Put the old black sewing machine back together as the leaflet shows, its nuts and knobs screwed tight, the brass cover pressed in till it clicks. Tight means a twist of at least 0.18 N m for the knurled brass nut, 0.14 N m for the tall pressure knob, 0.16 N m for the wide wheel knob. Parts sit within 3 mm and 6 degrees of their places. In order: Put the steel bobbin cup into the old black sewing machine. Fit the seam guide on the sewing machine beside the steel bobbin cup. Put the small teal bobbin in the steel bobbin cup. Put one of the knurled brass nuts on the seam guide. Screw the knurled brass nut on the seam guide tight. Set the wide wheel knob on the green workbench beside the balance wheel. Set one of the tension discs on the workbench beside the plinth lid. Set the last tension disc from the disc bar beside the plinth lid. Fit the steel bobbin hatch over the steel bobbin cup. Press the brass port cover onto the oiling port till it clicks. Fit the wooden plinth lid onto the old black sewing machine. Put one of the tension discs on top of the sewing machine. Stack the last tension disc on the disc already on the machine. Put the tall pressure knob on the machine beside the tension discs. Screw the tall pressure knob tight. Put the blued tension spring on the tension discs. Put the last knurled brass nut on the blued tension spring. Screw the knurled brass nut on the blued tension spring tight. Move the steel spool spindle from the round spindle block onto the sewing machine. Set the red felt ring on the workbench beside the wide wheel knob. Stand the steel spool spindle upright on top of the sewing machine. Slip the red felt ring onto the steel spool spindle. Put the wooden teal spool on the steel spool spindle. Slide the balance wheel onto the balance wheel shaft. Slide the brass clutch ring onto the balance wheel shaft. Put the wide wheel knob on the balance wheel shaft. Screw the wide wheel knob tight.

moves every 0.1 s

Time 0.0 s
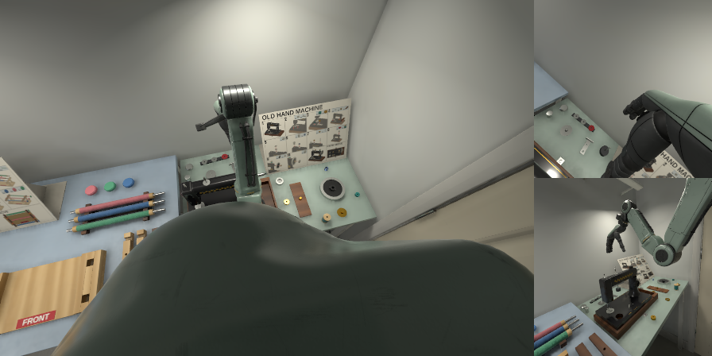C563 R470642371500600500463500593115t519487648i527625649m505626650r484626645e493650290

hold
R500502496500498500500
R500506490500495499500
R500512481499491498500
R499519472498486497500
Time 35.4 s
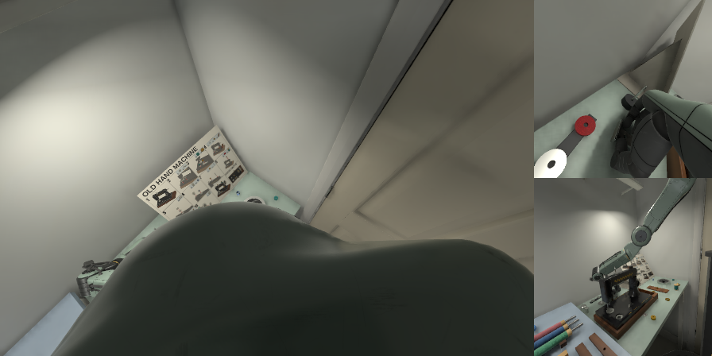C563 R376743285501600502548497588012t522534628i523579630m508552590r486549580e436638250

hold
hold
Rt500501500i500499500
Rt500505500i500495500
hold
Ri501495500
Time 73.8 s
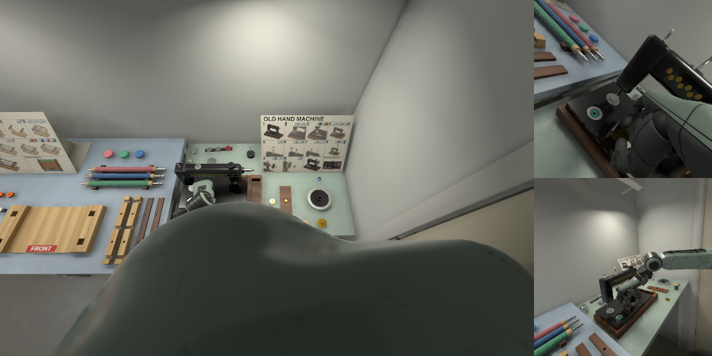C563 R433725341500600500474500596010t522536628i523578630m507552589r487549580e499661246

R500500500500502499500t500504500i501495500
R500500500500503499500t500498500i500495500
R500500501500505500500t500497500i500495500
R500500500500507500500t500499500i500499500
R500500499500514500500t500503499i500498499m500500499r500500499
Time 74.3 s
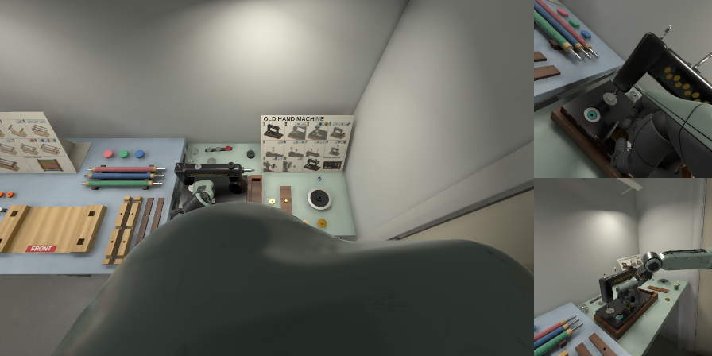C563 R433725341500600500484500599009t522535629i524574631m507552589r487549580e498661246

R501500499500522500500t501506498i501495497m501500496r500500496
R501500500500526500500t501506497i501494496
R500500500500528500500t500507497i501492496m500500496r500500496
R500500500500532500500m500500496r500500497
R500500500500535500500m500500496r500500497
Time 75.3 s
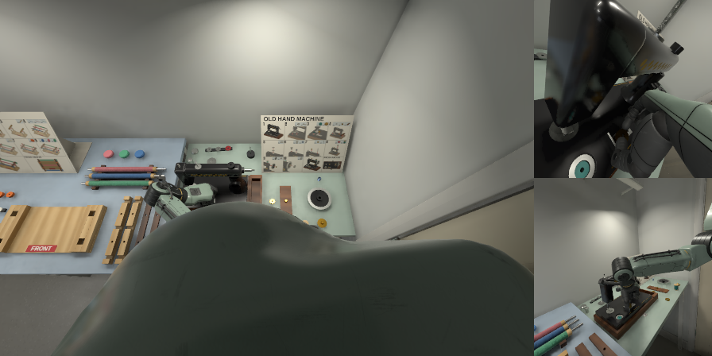C563 R434725341500600501593500537008t522536628i524574631m508552577r487550569e473655267

R501500500499527499500
R501500501499510500500
R501500500
hold
Rt500506498i501494497m500501500r500501500
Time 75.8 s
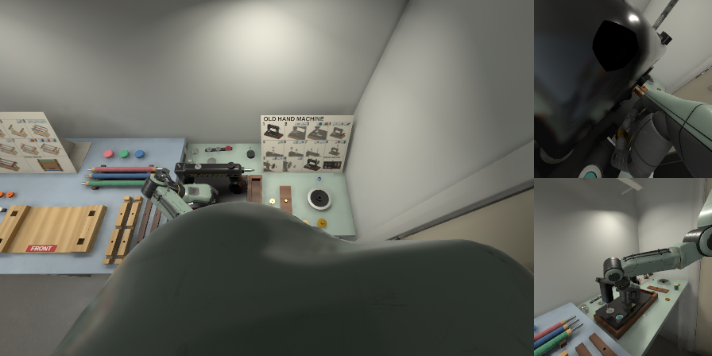C563 R434725340500600500598500521008t523536629i524574631m508553576r487551568e467652273

R501500500499499500500t500502499i501498499m500501500
R501500500499497500500t500499500i500501500m500499500r500499500
R501501500500494500500m500499500r500499500
R500501500500490501500i499502500
R500500501500477501500t500499500
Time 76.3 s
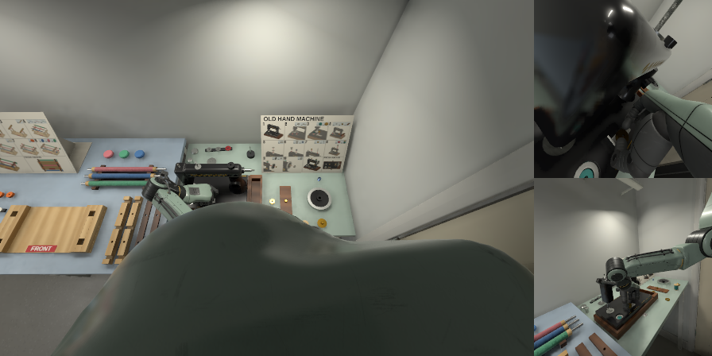C563 R434725341500600500594500534010t523535629i524575631m508553576r487551568e469653271

R500500501500463500500t500497500i500504500m500500503r500499502
R500500500500457500500t500498500m500500507r500499506
R500500500500457501500i500503500m500500507r500499506
R500500500501459501500m500500507r500499507
R500500500501462501500t500501500m500500506r500499506
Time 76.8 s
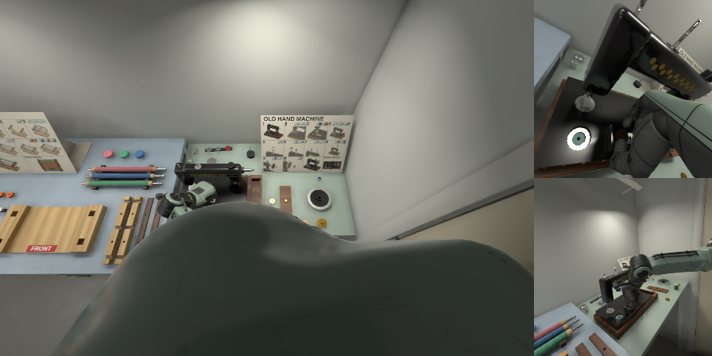C563 R434725341501600499543500590014t523533629i523579631m508553585r487549576e486659256

R500500500501464501500m500500505
R499500500501466501500r500500502
R499500500501470501500r500500501
R500500501500473501500m500500501
R500500501500474501500
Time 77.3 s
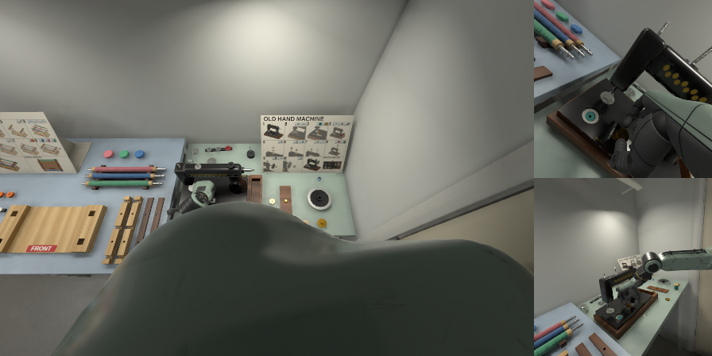C563 R433725341501600499486501599013t523534629i523579631m508553589r487548579e497661247

R500499500501481501500
R500499500501492501500
R500500500500498500500
hold
Ri500499500
Rt500503500i500496500
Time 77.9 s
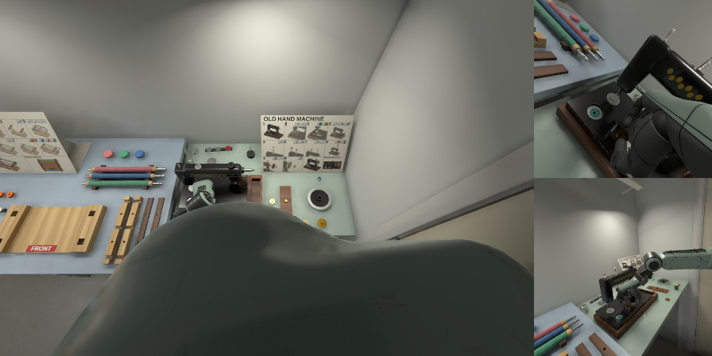C563 R433725341500600500473500596013t523534629i523579631m508553590r487548579e499661246

R500500501500501501500t499505500i500495500
R499500500500502501500t500504500i501495500
R499500500500503500500t500499500i501495500
R500501501500505500500t500497500i500498500
R500501500500507500500t500501499i500497498m500500499
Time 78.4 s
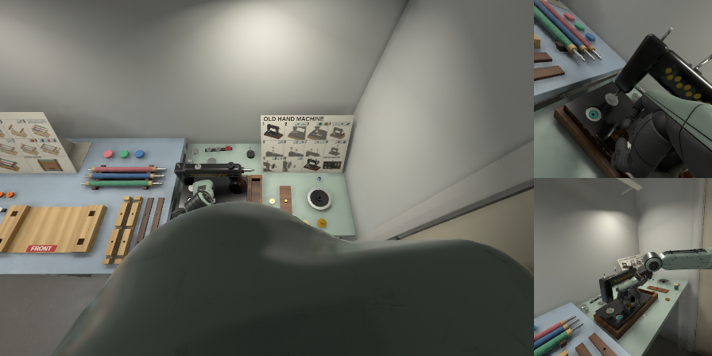C563 R433725341499600500478500598009t522535629i524573631m508553590r487548579e498661246

R500500499500513499500t501505498i501496497m500500496r500500497
R500500499500521499500t501508497i501494496r500500496
R500500500500526500500t501506497m500500496
R500500500500528500500t501507497i501491496m500500496r500500497
R500500500500532500500m500500496r500500497
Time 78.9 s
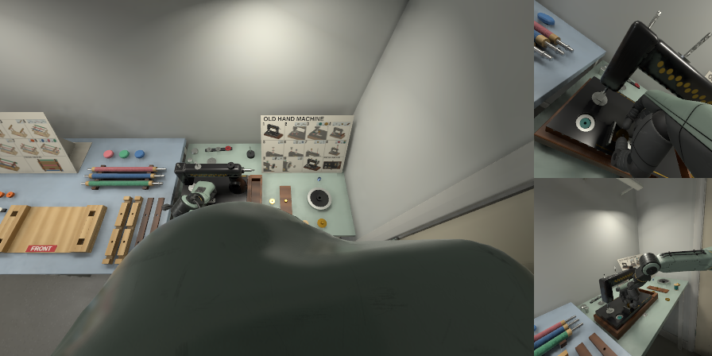C563 R433725341500600500518500598008t523536628i524574631m508553584r487548575e494661250

R500500500500535500500m500500496r500500497
R500500500500537499500m500500496r500501497
R500500500499540499500m500500496r500501497
R500500500499542500500
R500500500499543500500m500501497r500501497
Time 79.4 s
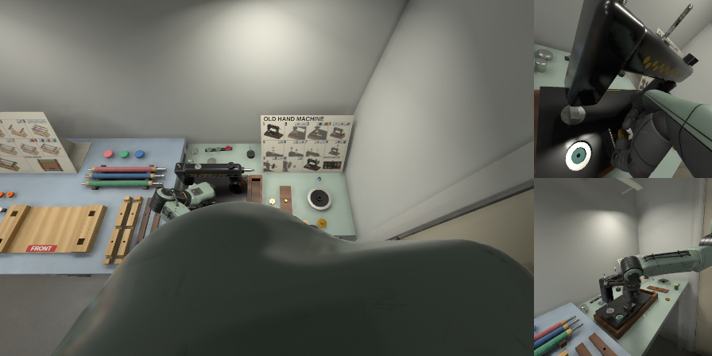C563 R434725341499600501574500567008t523536628i524574631m508553578r487549571e478657263

R500500500499543500500
R500500500499530499500
Rt500507497r500502499
R500500500499502500500
hold
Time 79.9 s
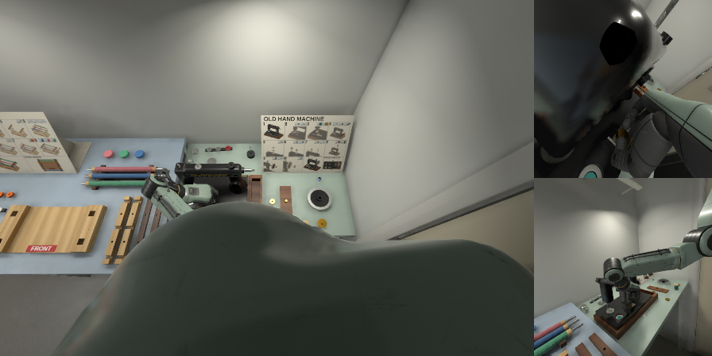C563 R434725340500600501598500521009t523536629i524574631m508554576r487552567e468652273

Rt500506498i501493497
R500500500500499500500t500502499i501497499
R500500500500498500500t500499500i500501500
R500500500500495500500
R500500501500491500500
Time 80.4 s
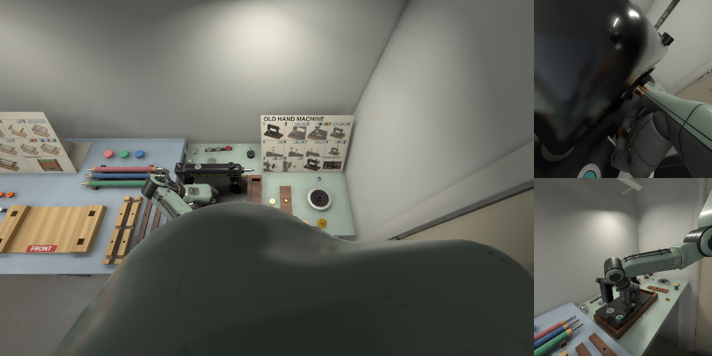C563 R434725340500600500597500525010t523535629i524574631m508554576r487552567e468652272

R500501501500479500500t500498500i500502500
R500501500500464500500t500497500i499505500m500499504r500498504
R501500499500457500500m500499506r500498505
R501499499500457501500t499500500m500500507r500498507
R500500500501459501500t500501500i500501499m500500507r500499506
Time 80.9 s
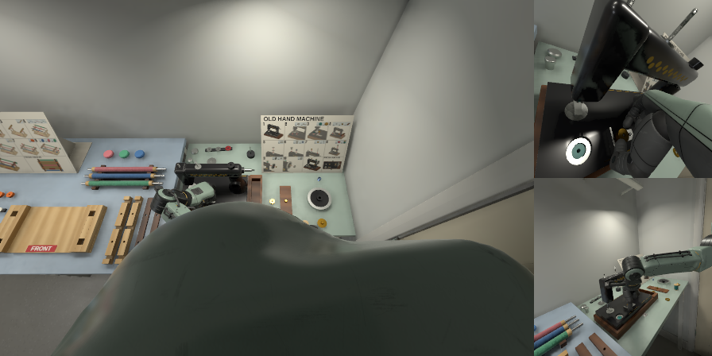C563 R433725341500600499563501578014t522533629i523580631m508553582r487550573e482658260

R500500501501462501500t500501500i500500499m500500506r500499506
R500500501501464500500m500499505r500499504
R500500500501466501500
R500500500501470501500m500500502r500500501
R500500500501473501500
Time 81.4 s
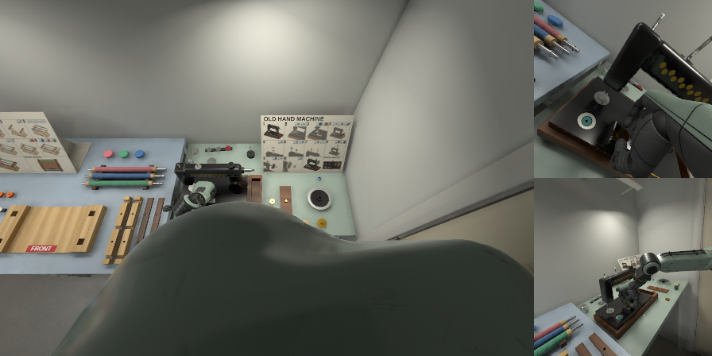C563 R433725341500600500502500600013t522533629i523580630m508552589r487548579e496661249

R500500500500474501500
R500500500500480501500
R500499501501491501500
R500500500
R500500500500500500500
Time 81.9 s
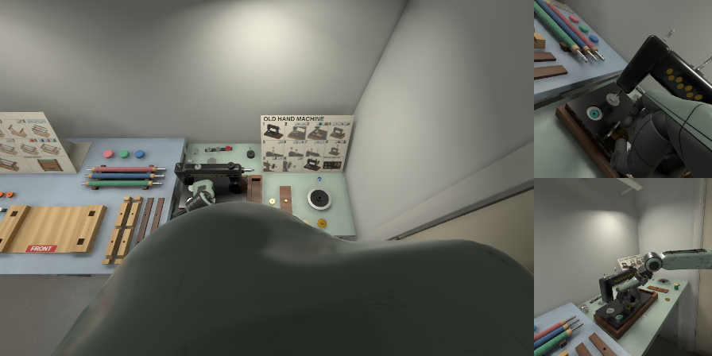C563 R433725341500600501473499596013t522534629i523580630m508552589r487549579e499661245

hold
R500500500
Rt500503500i501497500
R500500500499501500500t500505500i501495500
R500500500499502500500
R500500500500503500500t500499500i500495500
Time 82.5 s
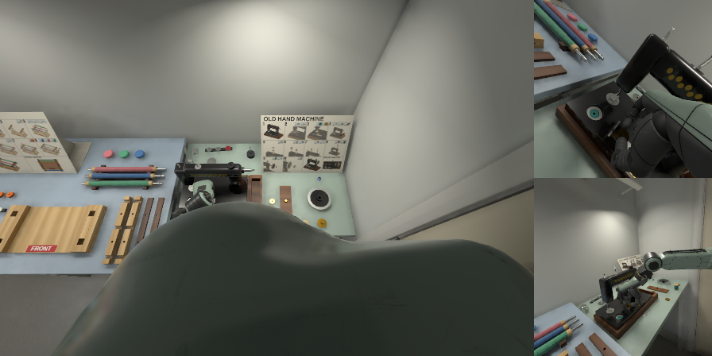C563 R433725341500600500475500597008t522536629i524575630m508553589r487549579e499661246

R500501500500504500500t500497500i500495500
R500501500500507499500t500499500i500499500
R501501499500513499500t500502499i500498499m500500499r500500499
R501500499500520500500t501506497i501496497m500499496r500500496
R501500499500525500500t500507497i501493496
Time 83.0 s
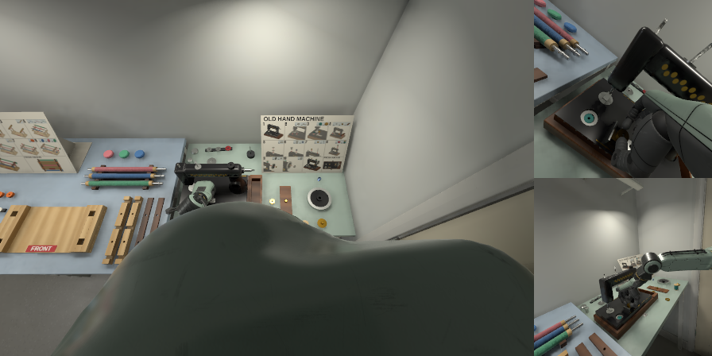C563 R433725341500600500501500600008t523536628i524574631m508552587r487549577e497661248

R501500500500528500500t500506498m500500496r500500496
R500500500500531500500t500507498i502491496m500500496r500500497
R500500500500534499500m500500496r500500497
R501500500499537499500m500500496r500501497
R500501500499540500500m500500496r500501497
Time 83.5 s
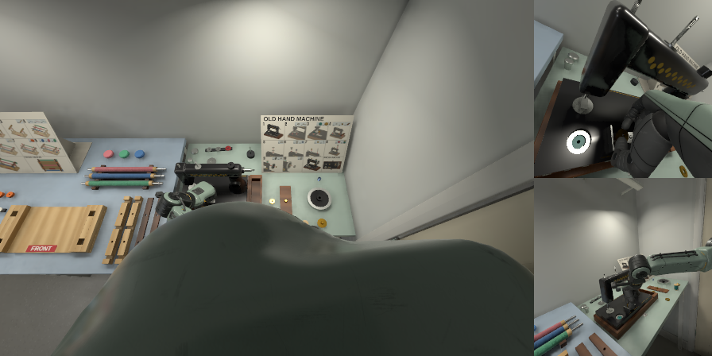C563 R434725341500600500561501579008t523536629i524574631m508552580r487549571e485659257

R500501500500542500500
R500501500500543499500m500501497r500501497
R500501500499544499500
R500500500499531500500
R501500500499513500500m500501499r499501499
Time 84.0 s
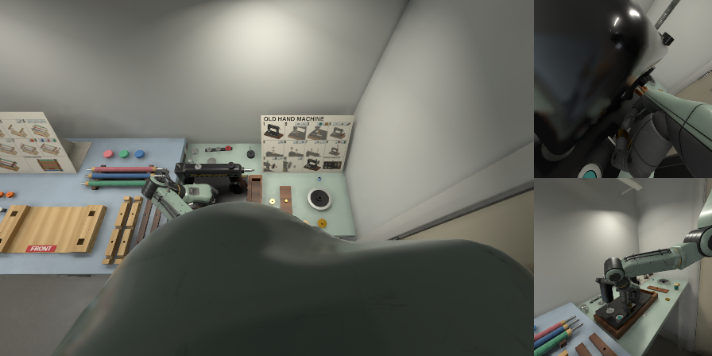C563 R434725340500600500598500522008t522536629i524574631m508553577r487551568e468652272

hold
hold
R500501500499498500500t500505498i500495497
R500501500500497500500t500501499i500499499
R500501500500494500500t500499500i500501500
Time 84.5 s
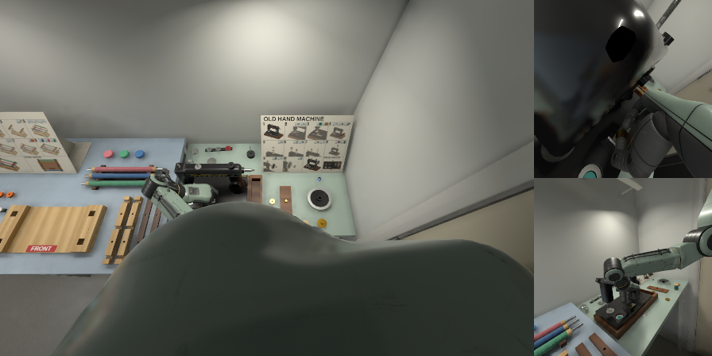C563 R434725340500600500597500523009t523536629i524574631m508554576r486551568e468652273

R500500500500489500500
R500501500500475500500t499498500i500502500
R500501500500462501500i500502500m500499501r500499501
R500500500500457501500t500497500i500505500m500499502r501499502
R500499500500457500500t500499500
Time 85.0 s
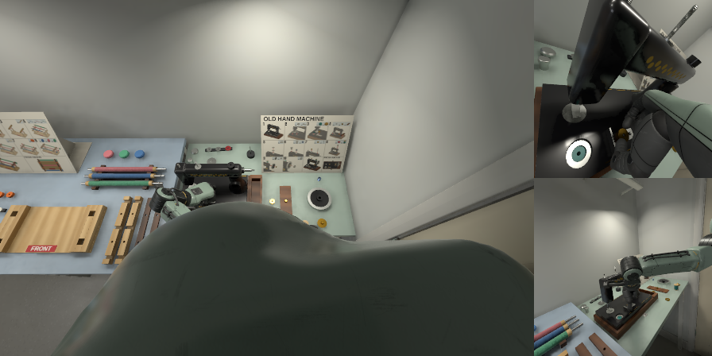C563 R434725341500600499573501569012t522533628i524577631m508553577r486551569e479658262

R500500500501459500500i499503500m500499506r500499505
R500500501501462501500i499500500m500500507r500499507
R500500501500464501500m500500507r500499507
R499499501501467501500m500500506r500499505
R499500500501471502500r500499503
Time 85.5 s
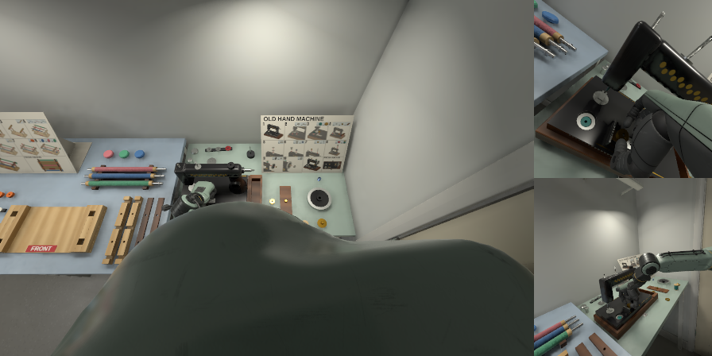C563 R433725341501600499505501600013t522533628i523579631m508552588r486549578e494661250

R500500500500473502500m500500503r500500502
R500500501500474501500
R500499501501482501500r500500501
R500499500501493501500
hold
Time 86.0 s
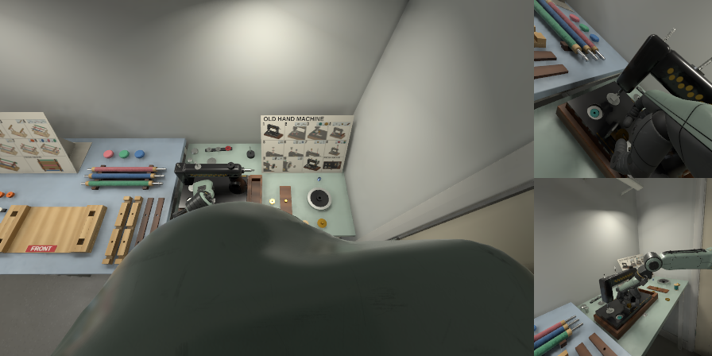C563 R433725341500600500473500596013t522533628i523579631m508552589r487548580e499661246

hold
R500500501500501500500i500499499
R500500501500502500500t500504500i500495499
R500500500500502500500t500505500i501495500
R500500500500503500500i500495500
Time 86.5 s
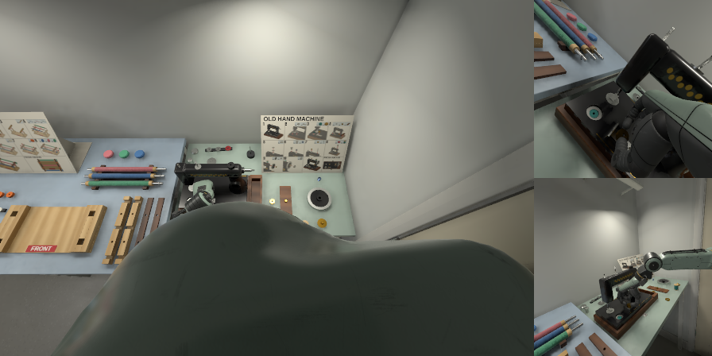C563 R433725341500600500476500597008t522536629i524575630m508552589r487548580e499661246

R500500500500506500500t500498500i500495500
R500500500500509500500t500498499i500499499
R500501500500516500500t501502499i501497498m500500498r500500498
R500501500500524500500t501506498i501494497m500499496r500500496
R500500499500527500500t501507498
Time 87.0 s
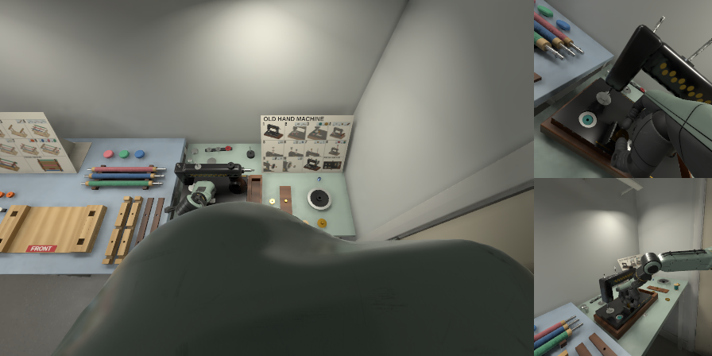C563 R433725341499600500506500600008t522536628i524574631m508552587r487548577e496661248

R500500500500529500500t500507498i501492497m500500496r500500496
R500501500500533499500t500507497m500500496r500500497
R500501500500536499500m500500496r500500497
R500501500499538500500m500500496r500501497
R500501500499541500500
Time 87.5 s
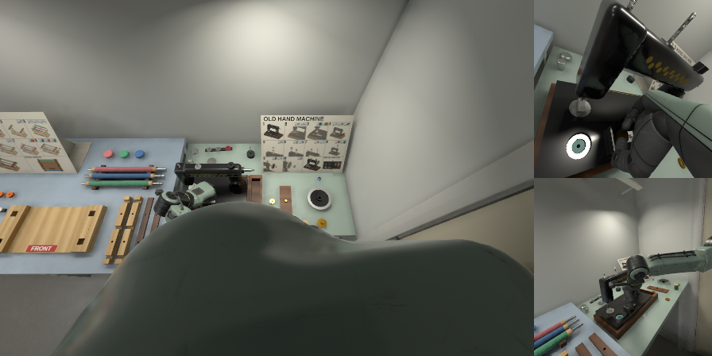C563 R433725341499600500567500574008t522536629i524574631m508552580r486549572e484659258

R500501500499543499500m500500496r500501497
R500501500499544499500
R500501499499539500500m500501498r500501497
R500501500499522500500
R500500500499507500500m500502499r500502499
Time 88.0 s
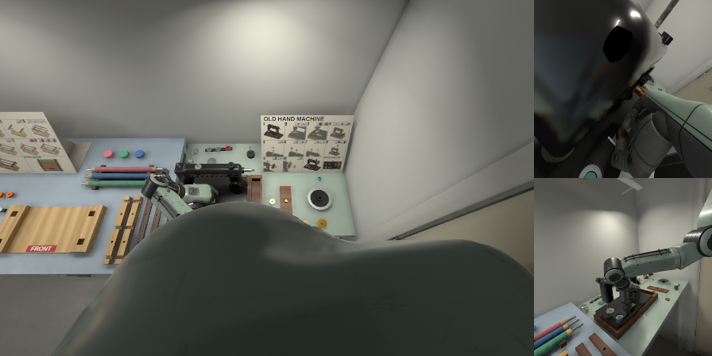C563 R434725340500600501597500522008t522536629i524574631m508553577r486550568e468652273

hold
hold
R500501500499498500500t500505498i501494497
R500501500499497500500t500501500i500499500
R500501500500495500500t500499500i500501500r500499500
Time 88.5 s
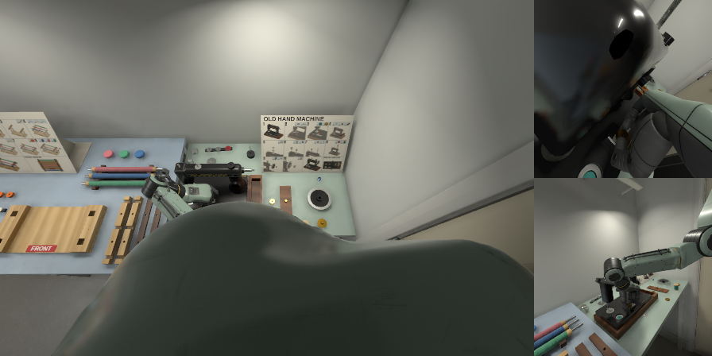C563 R434725341500600500597500524009t523536629i524574631m508554576r486552568e468652273

R500501500500490500500
R500501500500475500500t500498500i500502500
R500500500500462501500t500498500
R501499500501457501500t500497500i500503500
R501499500501457500500t500498500
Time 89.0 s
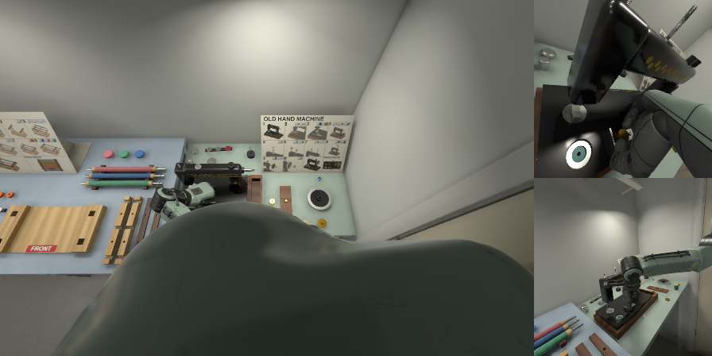C563 R434725341500600499573501569013t523533629i524577631m508554576r486551568e480658262

R500500500501459500500t499500500i500503500m500499505r500499504
R499500501501463501500t500501500m500498509r500498507
R499500501500465501500t500501500m500498509r500497508
R500500500501467501500m499500507r500499506
R500500500501471501500m499501504r500500504
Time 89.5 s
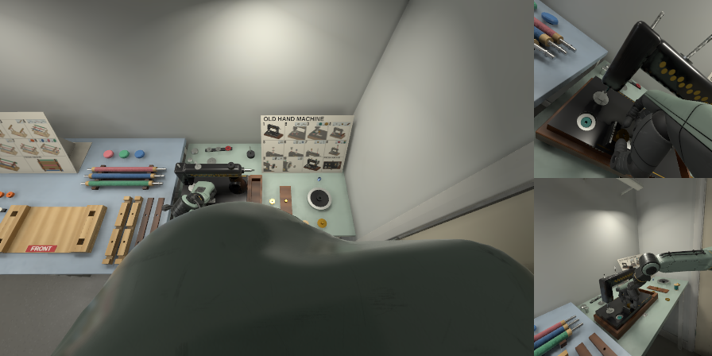C563 R433725341501600499505501600014t522533629i524580631m508552587r487548577e495661250

R500500500501473501500i500500499m500501503r500500503
R500500501501474501500r500500502
R500500500500482501500
R500499500500493501500
hold
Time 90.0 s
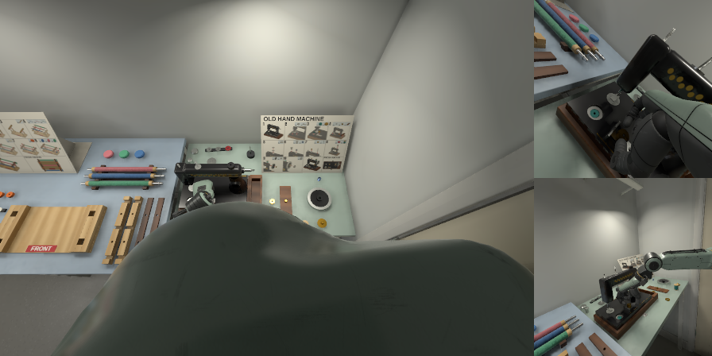C563 R433725341500600500473500596014t522533629i524580630m508553589r487548580e499661246

hold
R500500500500501500500t500502500i500498500
Rt500505500i500495500
R500500501500502500500
R500500500500504500500i500495500
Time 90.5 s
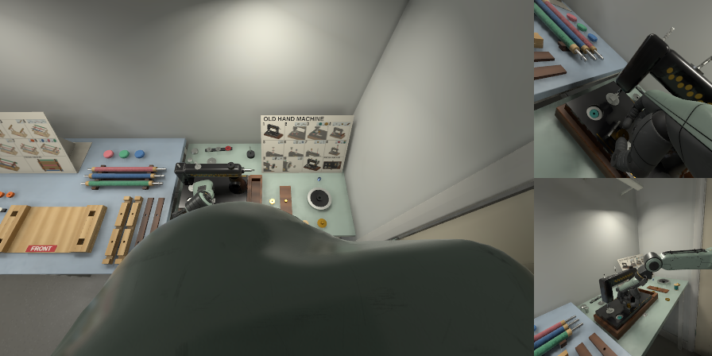C563 R433725341500600500476500597009t522536629i524575630m508553589r487548580e499661246

R500500500500506500500t500498500i501495500
R500501501500509500500i500499500
R501501500500517499500t500502498i500498498m500500499r500500499
R501501499500524499500t501506497i501496497m500500496r500500496
R500500499500527500500i501494497
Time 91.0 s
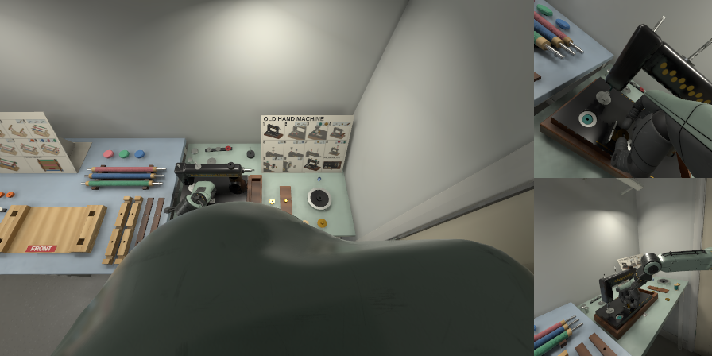C563 R433725341500600500501500600009t522536628i524575630m508553588r487548578e496661248

R500500500500529500500t500506498i501493497m500500496r500500496
R500500500500532500500m500500496r500500497
R500500500500535500500m500500496r500500497
R500500500499539500500m500500496r500501497
R500500500499541500500
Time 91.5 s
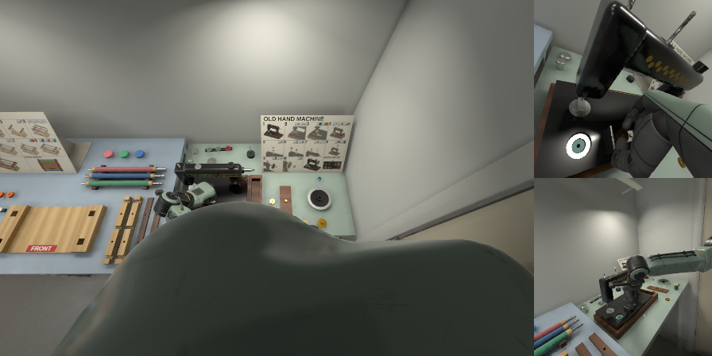C563 R434725341499600501567500574009t522536628i524575631m508553580r487549572e484659258

R500500500499543499500m500500497r500501497
R500500500499544499500m500500497r500501497
R500500500499539500500
R501500500499522500500m500501498r500501498
R501500500499507500500
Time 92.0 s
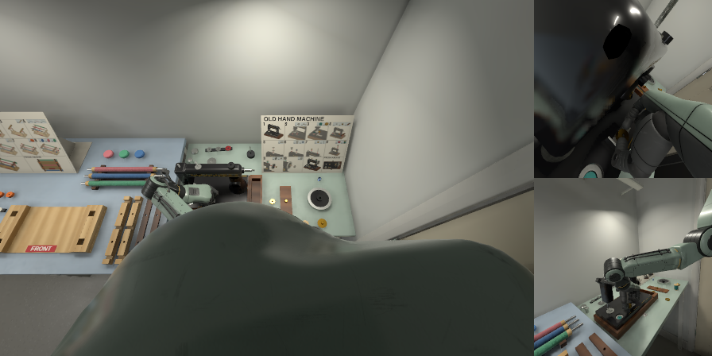C563 R434725340500600501598500521009t522536629i524575631m508554576r486551568e468652272

hold
hold
R501500500499498500500t500504499i501495498
R500500500499497500500t500501500i500499500
R500500500500495500500t500499500i500501500
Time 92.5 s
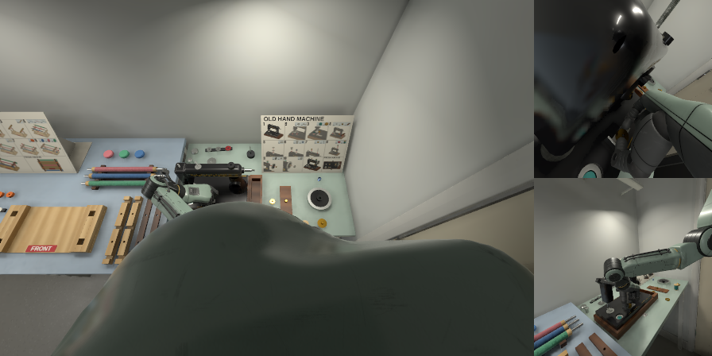C563 R434725340500600500597500524009t522536629i524574631m508554576r486551568e468652273

R500501501500489500500
R500501501500475500500t500498500i500502500
R500501500500462501500t500497500i500505500m500499505r500499504
R501500500500457501500t500498500m500499508r500499506
R501499500500457500500t500499500m500499508r500499506
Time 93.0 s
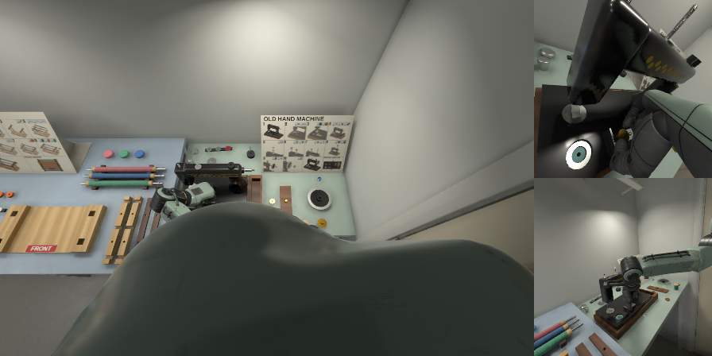C563 R434725341500600499573500568014t522533629i524579631m508553581r487550571e480658262

R500500500501459500500t500501500m500500506r500499506
R499500500501462501500i500500499m500500505r500499505
R499500500500464501500r500499504
R500500500501467501500m500500502
R500500500501471501500
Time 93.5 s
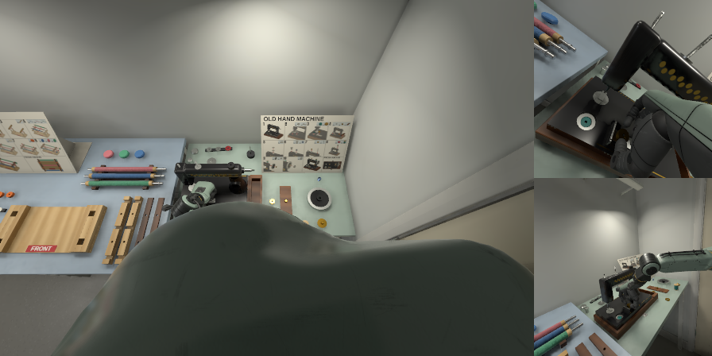C563 R433725341501600500505500600013t522533629i524580630m508553589r487548579e495661250

R500500500501473501500m500500501r500500501
R500500501501474501500
R500500501500482501500
R500499501500493501500
hold
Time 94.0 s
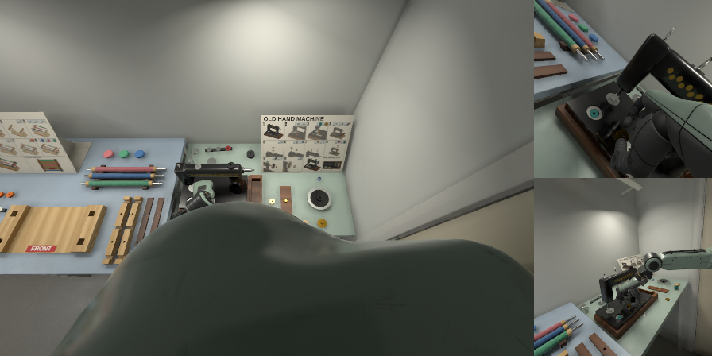C563 R433725341500600500474500596013t522534629i524580630m508552589r487548580e499661246

R500500499500500500500
hold
Rt500504500i500496500
R500500500500501500500
R500500500500502500500t500504500i500496501
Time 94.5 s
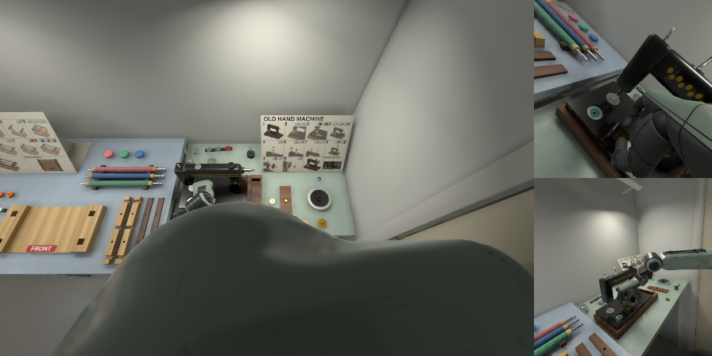C563 R433725341500600500474500597009t522536629i524577630m508552589r487548580e499661246

R500500500500502500500t500498500i500496501
R500500500500504500500i500495500
R500501500500508500500t500500499i500498499
R500501499500515500500t501504498i501496497m500500497r500500497
R501501499500522500500m500499496r500500496
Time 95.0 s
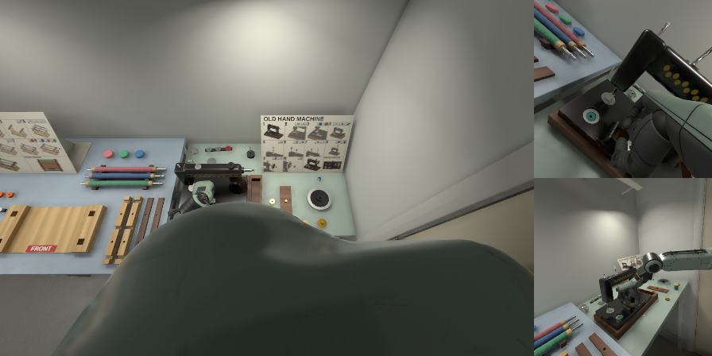C563 R433725341500600500493500600009t523536628i524575631m508553588r487548578e498661246

R501500499500526500500t500506498i501494497m500500496
R500500500500528499500t500506498i501493497m500500496r500500497
R500500500499532499500i501492497m500500496r500500497
R501500500499535500500t500507498m500500496r500500497
R501501499500537500500m500500496r500501497
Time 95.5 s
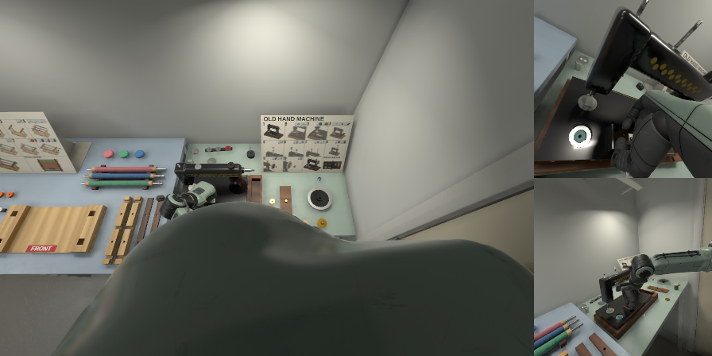C563 R433725341500600500551500586008t523536629i524575631m508552581r487549573e488660255

R501501499500540500500t500507497m500500496r500501497
R501501499499543500500
R500501499499544499500m500501497r500501497
R500501499499542499500
R501500499500527500500
